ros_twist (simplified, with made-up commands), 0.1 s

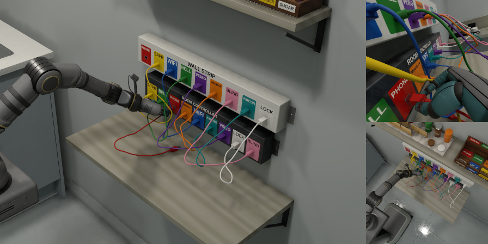R 696 -123 138, 87 0 -50, -2 -100 -4, 5, tips 12 26 104, 13 49 106, 6 38 53. Base. Camera -403 -1266 1139, 60 58 -55, 71 -70 3

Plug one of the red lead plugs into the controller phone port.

twist: {linear: {x: 0.009, y: -0.002, z: 0.000}, angular: {x: -0.03, y: -0.28, z: 0.00}}
gripper: {position: 0.000}
thumb: {thumb_x: 0.000, thumb_y: 0.000, thumb_z: 0.000}
index: {index_x: 0.000, index_y: 0.000, index_z: 0.000}
middle: {middle_x: 0.000, middle_y: 0.000, middle_z: 0.000}
cmd_vel: {linear: {x: 0.000, y: 0.000}, angular: {z: 0.00}}
